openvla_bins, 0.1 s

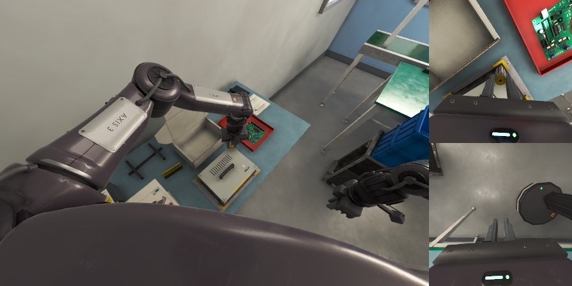R 437 227 576, -1 53 85, -63 65 -41, 12. L 85 12 769, 0 53 85, 99 -9 6, 24. Base. Head 10 58. Camera 742, 0 -53 -85

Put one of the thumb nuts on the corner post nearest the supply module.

128 128 128 128 128 128 29 128 128 128 128 150 164 45 128 128 128 128 128
